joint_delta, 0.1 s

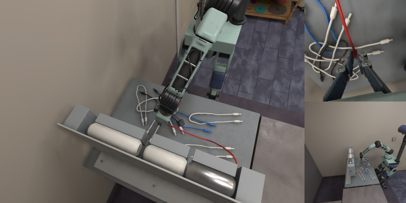R joints -20 50 -27 93 10 42 86, 568 -61 81, 0 -24 -97, 100 -5 1, 12. Torso joints 356. Base. Camera 858 149 948, -38 -30 -87, -40 90 -14

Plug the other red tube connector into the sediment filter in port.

R483445516516474511442488 B500500500
